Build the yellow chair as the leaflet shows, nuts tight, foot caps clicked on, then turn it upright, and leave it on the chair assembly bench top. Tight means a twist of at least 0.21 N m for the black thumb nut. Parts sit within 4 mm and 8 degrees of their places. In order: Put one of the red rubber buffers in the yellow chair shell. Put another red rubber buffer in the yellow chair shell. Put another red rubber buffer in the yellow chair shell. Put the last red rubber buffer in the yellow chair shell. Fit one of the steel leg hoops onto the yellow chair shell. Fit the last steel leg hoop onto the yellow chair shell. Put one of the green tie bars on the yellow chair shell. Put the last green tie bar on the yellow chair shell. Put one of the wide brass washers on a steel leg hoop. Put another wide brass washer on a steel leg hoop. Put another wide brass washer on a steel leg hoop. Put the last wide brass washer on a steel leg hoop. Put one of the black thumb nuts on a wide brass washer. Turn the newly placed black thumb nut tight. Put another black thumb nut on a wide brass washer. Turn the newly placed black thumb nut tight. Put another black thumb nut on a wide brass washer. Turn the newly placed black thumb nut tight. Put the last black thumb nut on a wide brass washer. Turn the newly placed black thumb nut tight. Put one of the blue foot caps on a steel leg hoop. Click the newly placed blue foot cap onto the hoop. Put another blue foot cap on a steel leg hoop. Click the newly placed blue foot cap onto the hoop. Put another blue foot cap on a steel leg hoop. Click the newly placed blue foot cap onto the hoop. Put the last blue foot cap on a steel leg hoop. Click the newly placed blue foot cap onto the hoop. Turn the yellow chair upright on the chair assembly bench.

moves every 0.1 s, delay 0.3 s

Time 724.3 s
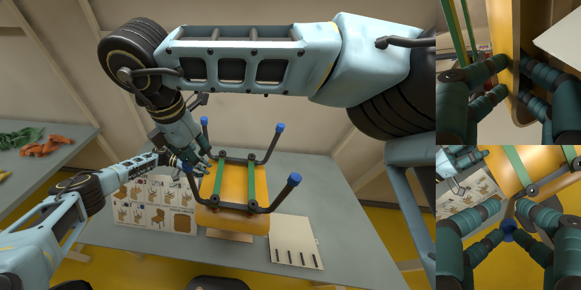C544 R483564309513598516578500437016t519484631i519516631m481512630r481488630e551513283 L488629345596517478485598512001t518510630i519493630m481494630r481511630e413584292

Ri500501500 Li500534475m500535474r500460468
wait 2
R501503499
R501506499e500500500
R501510499
R501510499
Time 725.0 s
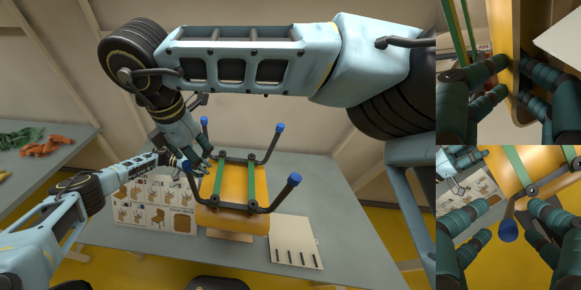C544 R483564309513598516578500437037t519473631i519527631m481526631r481473631e551513283 L488629345596517478485598512001t518510630i519493630m481494630r481511630e413585292

hold
hold
R501501498
Rt500506500i500494500m500495500r500506500
Rt500504499i500497499m500497499r500504499
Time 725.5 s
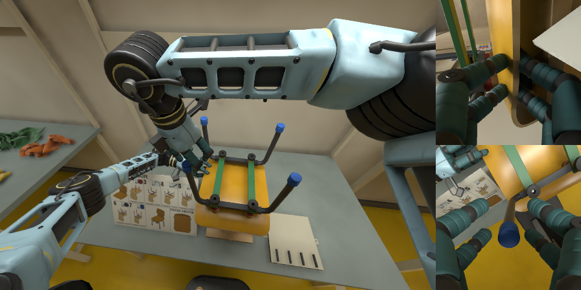C544 R483567309513598516578500437037t519473631i519527631m481526631r481473631e551513283 L488629345596517478485598512001t518510630i519493630m481494630r481511630e413585292

Rt500511497i500484496m500484496r500517495
Rt500505500i500496500m500496500r500505500
Ri500498501m500502501r500503501
Rt500502501i500499502m500504501r500497501
Rt500502499i500496499m500495499r500505498
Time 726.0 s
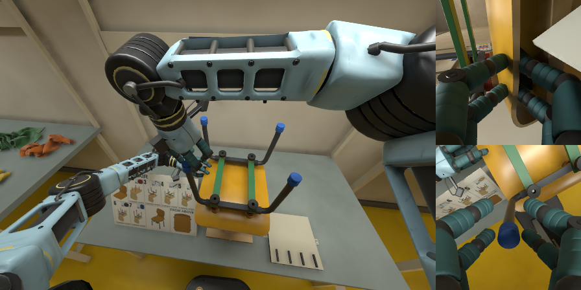C544 R483568309513598516578500437025t519480630i519521630m481520630r481480630e551513284 L488629345596517478485598512001t518510630i519493630m481494630r481511630e413585292

Rt500512495i500480492m500479493r500521492
Rt500520490i500469483m500466483r500533483
Rt500519490i500472482m500465480r500535480
Rt500510495i500485491m500470485r500530484
Rt500503499i500495497m500479491r500521491
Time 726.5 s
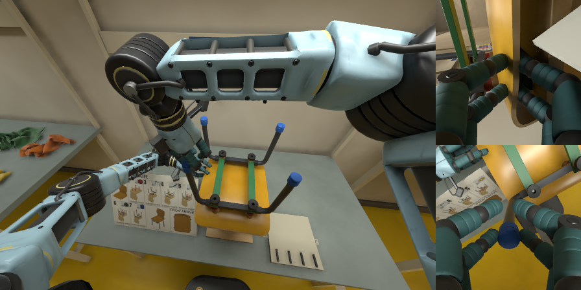C544 R483568309513598516578500437008t519487629i519511629m481519630r481482630e551513284 L488629345596517478485598512001t518510630i519493630m481494630r481511630e413585292

Rt500497502i500504502m500488496r500512496
Rt500491503i500513504m500497499r500503499
Rt500492503r500503499
Rt500497501i500505502m500493498r500507498 Li500533476m500535475r500460467
Rt500507497i500490496m500483494r500517493
Rt500516493i500477489m500472487r500528487
Rt500516492i500476486m500468483r500532483
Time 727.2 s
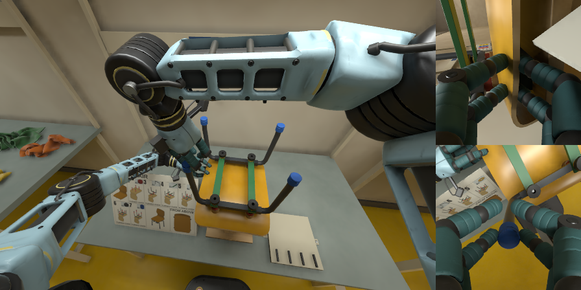C544 R483568309513598516578500437011t519485629i519512628m481519630r481482631e551513284 L488629345596517478485598512001t518510630i519493630m481494630r481511630e413585292

Rt500509495i500485491m500470485r500530484
Rt500503499i500494497m500478491r500522490
Rt500497502i500504502m500488496r500513496
Rt500491503i500513504m500497499r500503499
Ri500512504m500497499
Rt500497501i500505502m500493498r500507498
Rt500507497i500490496m500483493r500517493
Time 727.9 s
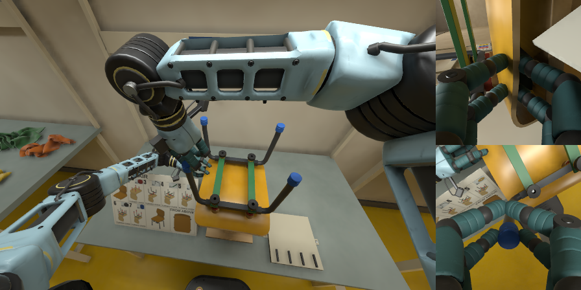C544 R483568309513598516578500437000t519491627i519504626m481518630r481483631e551513284 L488629345596517478485598512001t518510630i519493630m481494630r481511630e413585292

Rt500516493i500477488m500472486r500529486
Rt500518491i500474484m500466481r500534480
Rt500511495i500484490m500468483r500532482
R501498499t500505498i500492496m500475489r500525488
R501496498t500498501i500501500m500484494r500516493
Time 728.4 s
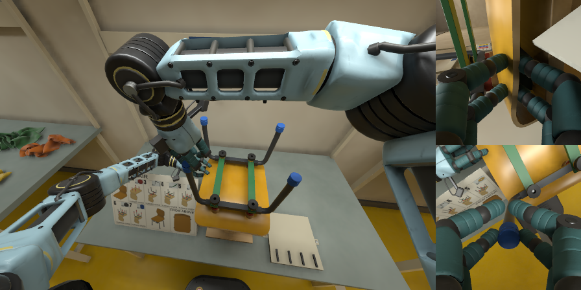C544 R483568309513598516578500437000t519492627i519504625m481518630r481483631e551513284 L488629345596517478485598512001t518510630i519493630m481494630r481511630e413585292

R501495498t500492503i500510504m500494498r500506498
R501495498t500491503i500513504m500497499r500503499
Rt500495502i500508503m500495498r500506498
Rt500505498i500493497m500484494r500517493
Rt500515493i500479489m500472487r500528486
Rt500519490i500473484m500466481r500535480
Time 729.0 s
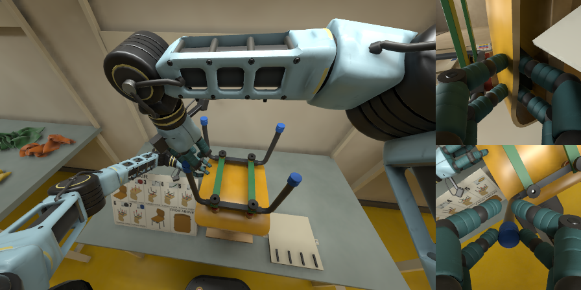C544 R483567309513598516578500437012t519485629i519513628m481519631r481482631e551513283 L488629345596517478485598512001t518510630i519493630m481494630r481511630e413585292

Rt500513494i500481489m500467482r500533481
Rt500505497i500490494m500474487r500526486 Li500533477r500460466
Rt500491502i500509503m500492496r500508496
Rt500479504i500525506m500508500r500491500
Rt500478505i500528507m500512501r500488501
Rt500486503i500520504m500512501r500487500
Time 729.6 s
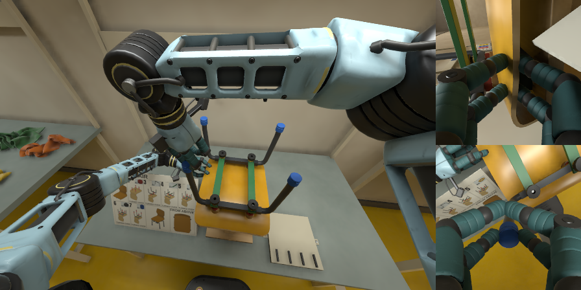C544 R483567309513598516578500437000t519492626i519503624m481518630r481483631e551513283 L488629345596517478485598512001t518510630i519493630m481494630r481511630e413584292

Rm500507501r500493501
Rm500502500r500498500
Ri500501500
Rt500501500
hold
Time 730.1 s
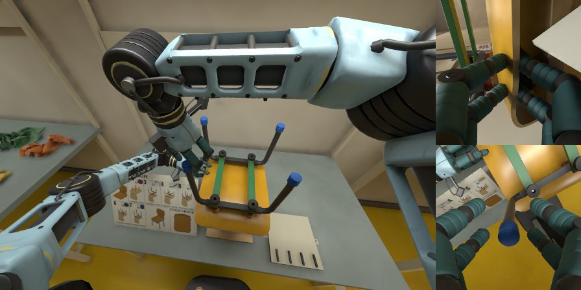C544 R483566309513598516578500437044t519470631i519530631m481529631r481470631e551513283 L488629345596517478485598512001t518510630i519493630m481494630r481511630e413585292

Ri500499500
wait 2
R502488499
R505478499t500501500m500499500r500501500
R521472498499502501500t500505499i500494499m500494499r500507499
R540474498498504502500t500503500i500497500m500497500r500503500
R559482497498506503500t500506499i500492499m500491498r500509498
R572489497497508503500t500502500i500498500m500498500r500502500
R578495496497509503500t500505499i500494499m500493499r500507499
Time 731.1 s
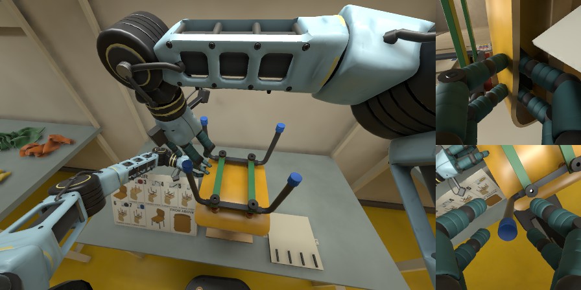C544 R485562309513598516578500437040t519472631i519528631m481528631r481472631e552512282 L488629345596517478485598512001t518510630i519493630m481494630r481511630e413585292

R581498496496509503500t500501501i500499501m500500501r500500501
R581499496496509503500t500504499i500495499m500495499r500505499e572513478
R581499496495509503500t500501501i500499501m500500501r500500501e569516473
R581499496495509503500t500504499i500495499m500494499r500506499e564519469
R581499496496508503500t500502501i500499501m500500501r500500501e560522466
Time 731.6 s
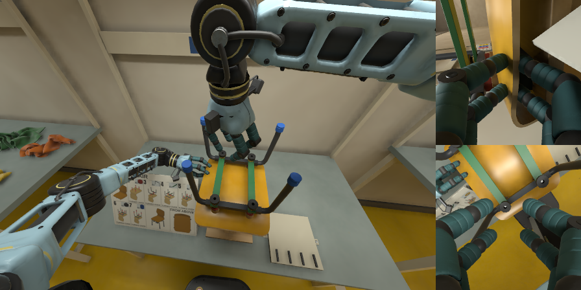C544 R510557308509599512571502430027t519478631i519521630m481521630r481479630e578512279 L488629345596517478485598512001t518510630i519493630m481494630r481511630e413585292

R581500496496508503500t500505498i500493498m500493498r500507498
R581500496496508503500t500502501i500499501m500500501r500500501
R581500496496509503500t500504499i500494499m500494499r500506499
R578501496495509503500t500500501i500500501m500501501r500499501
R566507498491511507500t500503499i500495499m500495499r500505499 Lt500474483m500534475r500459465
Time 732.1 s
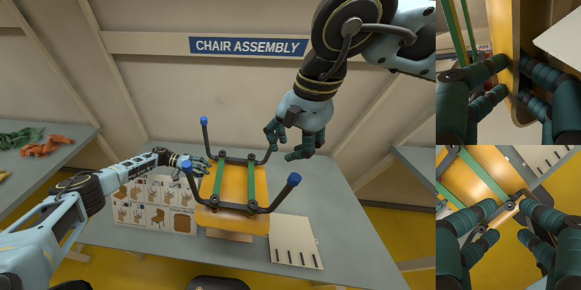C544 R538556307505600507563502423020t519481631i519518630m481518630r481482630e604519266 L488629345596517478485598512001t518510630i519493630m481494630r481511630e413584292

R549516500486514512500t500499501i500502501m500502501r500498501
R522526503481516517500
R500533506478518521500
R484536508476520523500e498514513
R477537509474521524500e497514514
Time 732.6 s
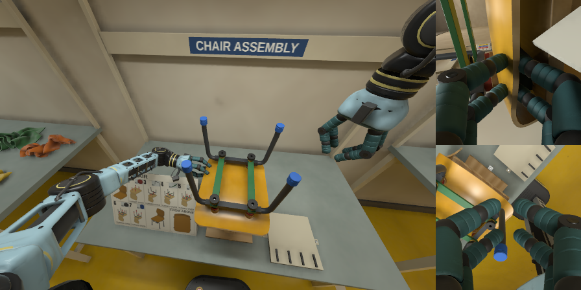C544 R569558306495600497551500414012t519485630i519513630m481513630r481487630e617531253 L488629345596517478485598512001t518510630i519493630m481494630r481511630e412585293

R476537510473522523500
R477537510473524523500
R479537512472525522500
R481537512471527521500
R483538514470527520500
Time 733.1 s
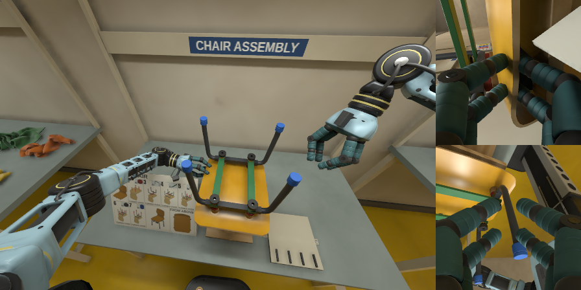C544 R565571309462588471530482406016t519484631i519516631m481516631r481484631e618537256 L488629345596517478485598512001t518510630i519493630m481494630r481511630e412585292

R486539515469528519500
R489542515469529518500
R493545516468531517500
R497548515467531515500
R501551515466532514500
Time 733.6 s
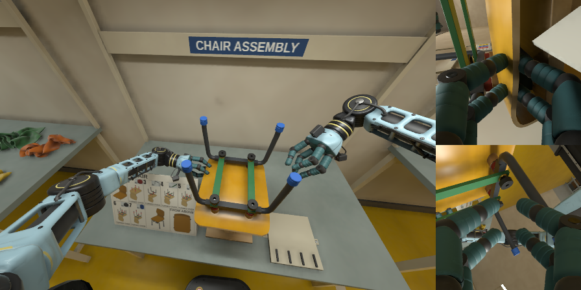C544 R556585314428557461508450413016t519484631i519516631m481516631r481484631e617547262 L488629345596517478485598512001t518510630i519493630m481494630r481511630e412584292

R505556513465532513500
R509560511464533512500e496534499
R514564508464533511500e496534496
R517565506466532510500e495533495
R517558503471527508500
